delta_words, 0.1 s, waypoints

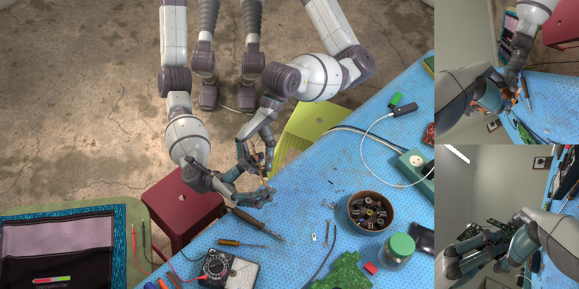R 131 1247 749, 83 -54 17, 15 -8 -99, 99, tips 23 -3 153, 30 120 155, 6 111 155. L 130 1235 769, 29 63 -72, 96 -24 17, 8, tips 21 -43 153, 30 -71 154, 6 -72 154. Camera 1397, 0 83 56, 100 0 0

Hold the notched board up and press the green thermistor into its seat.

R right 3 up 1 away 1 tipaway 0 close 14t501530501i499474502m500495500 L right 6 up 1 away 2 tipaway 0 close 8t504470488i499517493m500510495
